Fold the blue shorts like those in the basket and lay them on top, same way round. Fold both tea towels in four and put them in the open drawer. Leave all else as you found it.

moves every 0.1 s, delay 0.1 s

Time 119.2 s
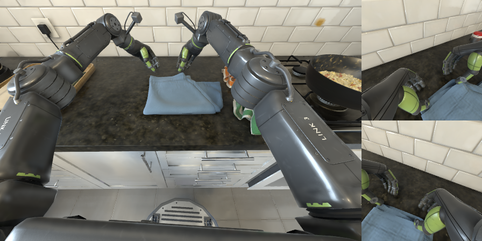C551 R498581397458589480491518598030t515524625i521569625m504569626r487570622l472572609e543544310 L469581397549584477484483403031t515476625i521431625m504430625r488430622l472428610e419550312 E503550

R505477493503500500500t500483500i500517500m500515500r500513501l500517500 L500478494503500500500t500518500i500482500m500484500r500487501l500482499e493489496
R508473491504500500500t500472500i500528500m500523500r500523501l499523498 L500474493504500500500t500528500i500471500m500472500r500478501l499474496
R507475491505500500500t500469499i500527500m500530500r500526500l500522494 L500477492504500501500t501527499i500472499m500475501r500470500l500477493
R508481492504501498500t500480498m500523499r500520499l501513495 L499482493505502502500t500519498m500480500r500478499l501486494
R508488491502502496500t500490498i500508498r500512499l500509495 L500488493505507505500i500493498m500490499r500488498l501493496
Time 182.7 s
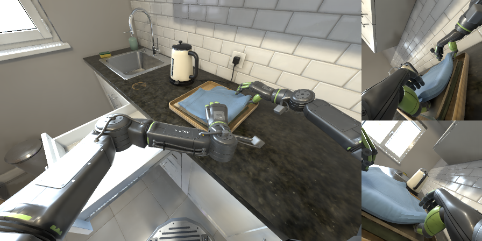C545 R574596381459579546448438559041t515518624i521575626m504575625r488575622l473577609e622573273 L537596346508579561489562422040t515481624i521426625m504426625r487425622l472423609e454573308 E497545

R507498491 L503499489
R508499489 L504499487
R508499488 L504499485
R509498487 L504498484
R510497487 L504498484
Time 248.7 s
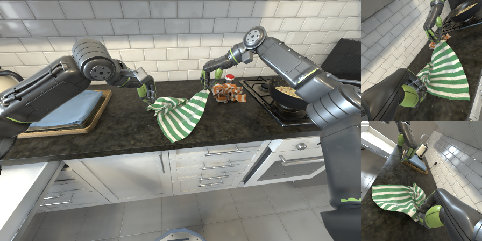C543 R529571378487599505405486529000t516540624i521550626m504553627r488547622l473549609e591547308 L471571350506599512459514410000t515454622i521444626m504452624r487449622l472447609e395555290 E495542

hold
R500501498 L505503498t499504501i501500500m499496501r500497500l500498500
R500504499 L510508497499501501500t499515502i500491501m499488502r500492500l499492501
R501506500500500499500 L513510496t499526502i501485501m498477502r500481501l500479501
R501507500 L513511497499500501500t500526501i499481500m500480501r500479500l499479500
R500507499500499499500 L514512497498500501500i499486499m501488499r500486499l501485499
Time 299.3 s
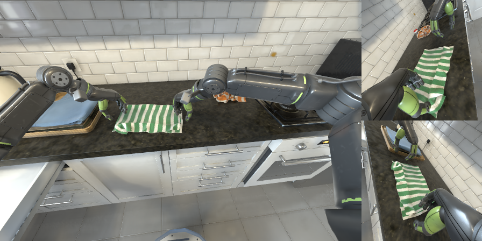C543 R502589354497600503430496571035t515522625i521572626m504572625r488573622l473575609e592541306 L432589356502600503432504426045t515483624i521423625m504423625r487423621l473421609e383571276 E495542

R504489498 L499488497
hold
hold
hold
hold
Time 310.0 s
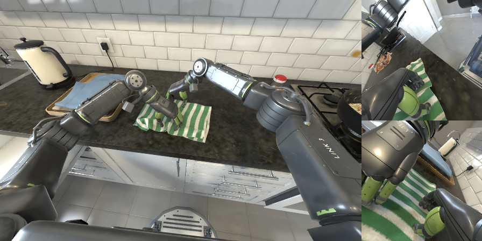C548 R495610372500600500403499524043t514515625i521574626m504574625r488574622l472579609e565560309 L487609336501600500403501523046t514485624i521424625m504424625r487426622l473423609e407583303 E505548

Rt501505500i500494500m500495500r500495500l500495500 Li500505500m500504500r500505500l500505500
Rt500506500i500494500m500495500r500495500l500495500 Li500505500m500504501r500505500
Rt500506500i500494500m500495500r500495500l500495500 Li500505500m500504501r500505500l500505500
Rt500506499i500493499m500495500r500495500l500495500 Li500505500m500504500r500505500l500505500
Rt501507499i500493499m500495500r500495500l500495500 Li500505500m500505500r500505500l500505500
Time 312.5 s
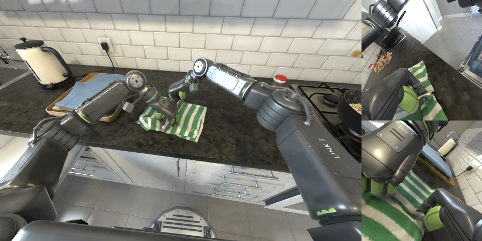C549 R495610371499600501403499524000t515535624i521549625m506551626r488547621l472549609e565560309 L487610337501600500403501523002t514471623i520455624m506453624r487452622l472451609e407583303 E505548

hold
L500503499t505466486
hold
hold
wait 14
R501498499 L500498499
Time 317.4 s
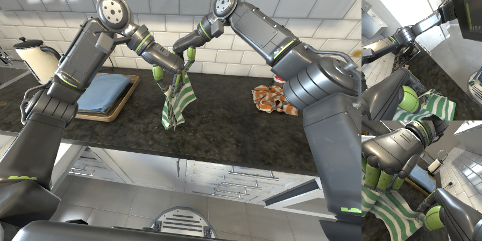C549 R502561367489599502402489518000t515536624i521549625m506551626r487547621l472549609e571539306 L495561332512599498402512518001t514470623i521454624m502453625r487453622l472451609e415561312 E505548

R510481494500498503500 L512482493500498498500
R510482494501498502500 L511483494500498498500
R510485494501498502500 L511485494500498498500
R509486494500498502500 L511486494500498498500
R508487494500498502500 L511487494499498498500
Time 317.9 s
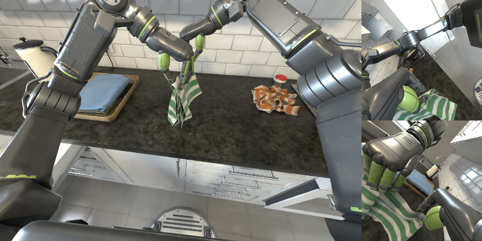C549 R506553365485599503402484515000t515536624i521549625m506551626r487547621l472549609e575536304 L501554329515599498402515515001t514470623i521454624m502453625r487453622l472451609e418558313 E505548

R508488494 L510488494
R505492496500499501500 L506492496500500499500
hold
hold
hold
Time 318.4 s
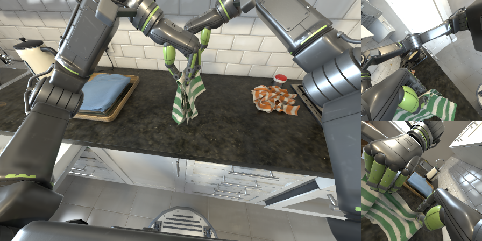C549 R508549363482598502402482513000t515536624i521549625m506551626r487547621l472549609e576535304 L504550328517598498402517514001t514470623i521454624m502453625r487453622l472451609e421555314 E505548

hold
R501499498 L500499498
hold
L500499498
hold
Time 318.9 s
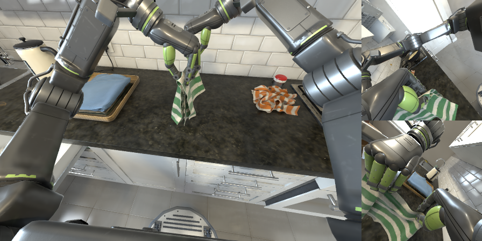C549 R509550363483598502402483513000t515536624i521549625m506551626r487547621l472549609e576535303 L504550328517598498402517514001t514470623i521454624m502453625r487453622l472451609e421555314 E505548

hold
hold
hold
hold
hold
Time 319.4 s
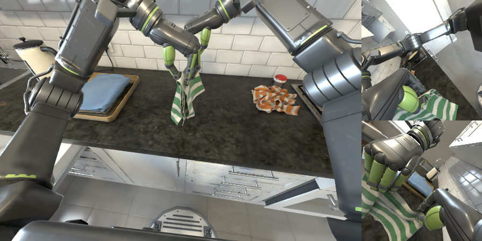C549 R509550363483598502402483513000t515536624i521549625m506551626r487547621l472549609e576535303 L504550328517598498402517514001t514470623i521454624m502453625r487453622l472451609e421555314 E505548

hold
hold
hold
hold
hold
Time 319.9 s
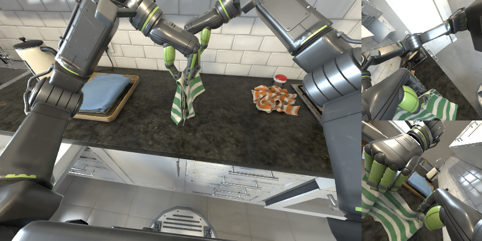C549 R509550363483598502402483513000t515536624i521549625m506551626r487547621l472549609e576535303 L504550328517598498402517514001t514470623i521454624m502453625r487453622l472451609e421555314 E505548

hold
hold
hold
hold
hold
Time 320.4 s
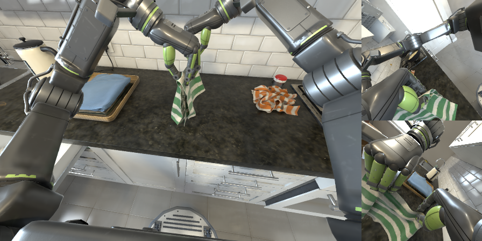C549 R509550363483598502402483513000t515536624i521549625m506551626r487547621l472549609e576535303 L504550328517598498402517514001t514470623i521454624m502453625r487453622l472451609e421555314 E505548

hold
hold
hold
hold
hold
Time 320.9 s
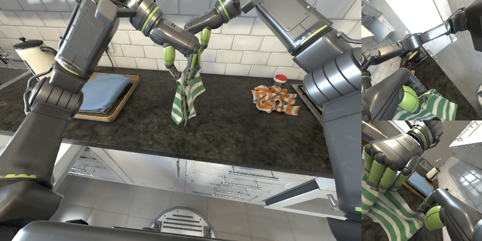C549 R509550363483598502402483513000t515536624i521549625m506551626r487547621l472549609e576535303 L504550328517598498402517514001t514470623i521454624m502453625r487453622l472451609e421555314 E505548

hold
hold
hold
hold
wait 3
B501501503
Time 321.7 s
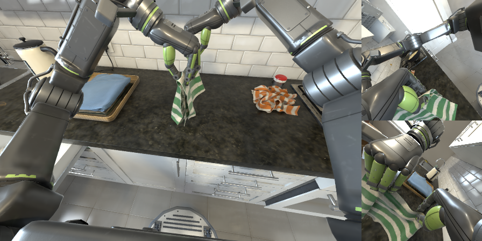C549 R509550363483598502402483513000t515536624i521549625m506551626r487547621l472549609e576535303 L504550328517598498402517514001t514470623i521454624m502453625r487453622l472451609e421555314 E505548

B502502510
B503503517
B504505525
B505506532
B507508539
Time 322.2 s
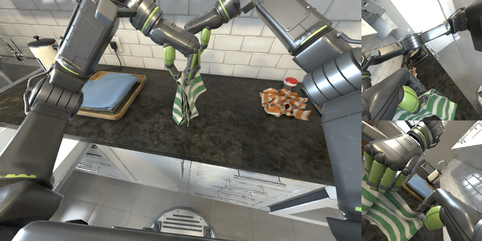C549 R508550363482598502402482513000t515536624i521549625m506551626r487547621l472549609e577535302 L504550328517599498402517514001t514470623i521454624m502453625r487453622l472451609e422555315 E505548

L499499498 B508509545
B508510550
B509511557
B510513562
B511513566
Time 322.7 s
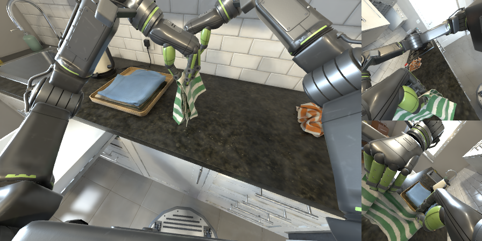C549 R508550363483598502402482513000t515536624i521549625m506551626r487547621l472549609e576535303 L504550328517599498402517514001t513470623i521454624m502453625r487453622l472451609e420555314 E505548

B512514571
Lt506466486 B512515573
B512516577
L499499498 B513516580
B513516581
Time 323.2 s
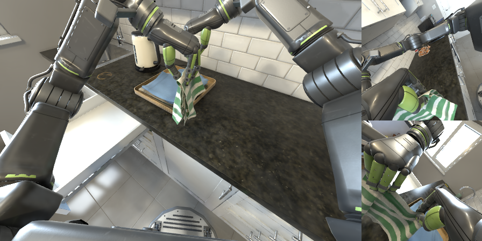C549 R508550363483598502402482513000t515536624i521549625m506551626r487547621l472549609e579535300 L504550328517598497402517514001t513470624i521454624m502453626r487453622l472451609e424555315 E505548

B513517581
B514517583
B513516581
B513517581
B513517579
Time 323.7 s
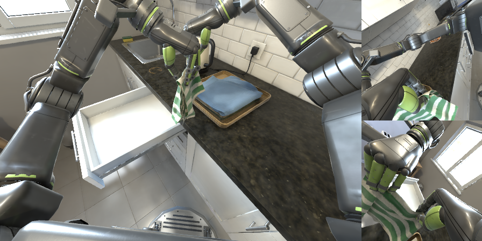C549 R508550363483598502402483513000t515536624i521549625m506551626r488547621l472549609e580535300 L504550327517598497402517514001t512470624i521454624m502453626r487452622l472451609e424555315 E505548

B513515577
B512515574
B511514570
B510513565
B510512561
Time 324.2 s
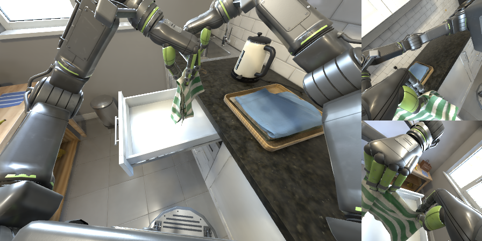C549 R509550363483598502402483513000t515536624i521549625m506551625r488547621l472549609e579535300 L504550327517598497402518514001t512470624i521454624m502453626r487452622l472451609e424555315 E505548

B509511555
B508510550
B508509543
B507507537
B505506531
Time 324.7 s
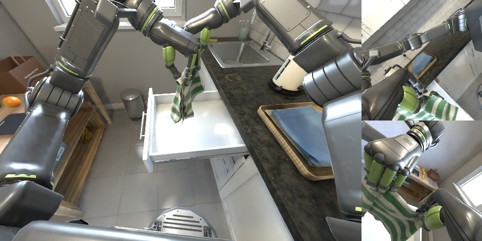C549 R509550363483598502402483513000t515536624i521549625m506551625r488547621l472549609e578535302 L504550328517598498402518514001t512469623i521454624m502453626r487452622l472451609e423555315 E505548

B504505524
B503503516
B501501508
hold
hold
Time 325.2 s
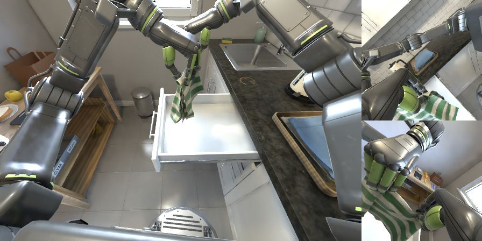C549 R509550363483598502402483513000t515536624i521550625m506551625r488547621l472549609e577535303 L504550327517598497402518514001t512469623i521454624m502453626r487452622l472451609e421555314 E505548

hold
hold
hold
hold
hold
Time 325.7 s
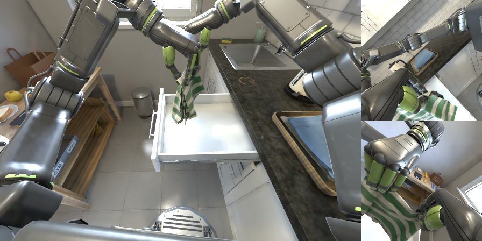C549 R509550363483598502402483513000t515536624i521550625m506551625r488547621l472549609e576535303 L504550328517598498402517514001t512469623i521454624m502453626r487452622l472451609e421555314 E505548

hold
E499501
E487509
E470521
E458529
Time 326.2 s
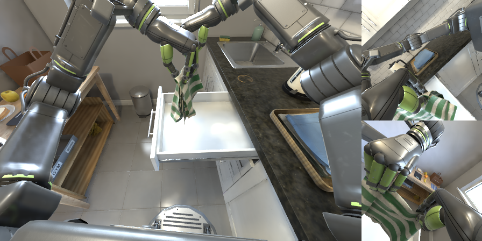C550 R505549363483598502402483510000t515536624i521550625m506551625r488547621l472549609e574535306 L501549328517598498402517511001t512469623i521454624m502453626r487452622l472451609e418555312 E503549

E464525
hold
hold
hold
hold
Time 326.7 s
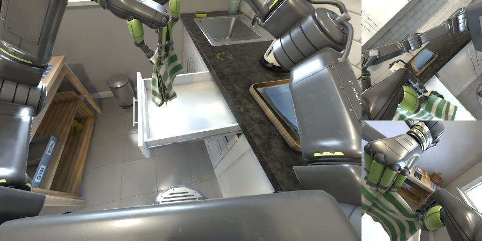C555 R485547364483598499402483496000t515536624i521550625m506551625r488547621l472549609e563533317 L487548328517598501402517497001t512469623i521454624m502453626r487452622l472451609e408553300 E495555

hold
hold
hold
hold
hold
